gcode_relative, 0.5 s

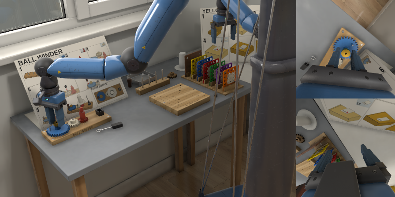R 550 -177 164, 0 0 -100, 0 -100 0, 94. L 273 689 65, 0 0 -100, 74 68 0, 35. Base. Camera -1037 717 776, 85 -26 -45, -33 -94 -7

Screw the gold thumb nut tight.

T2 G91 G1 X0.4 Y0.2 Z-0.3 A0.0 B-0.2 C56.2 S35.0
